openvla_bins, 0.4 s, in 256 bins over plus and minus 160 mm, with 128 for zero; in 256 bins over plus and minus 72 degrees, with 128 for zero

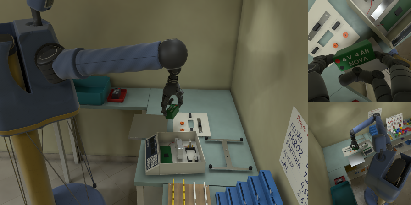R 91 39 1715, -7 86 50, -77 27 -58, 64, tips 0 -76 171, 15 47 181, -15 -26 119. Base. Camera 1048, -1 -87 -49

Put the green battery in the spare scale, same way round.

160 167 57 127 113 121 82 128 128 128 128 128 128 128 128 128 128 128 128
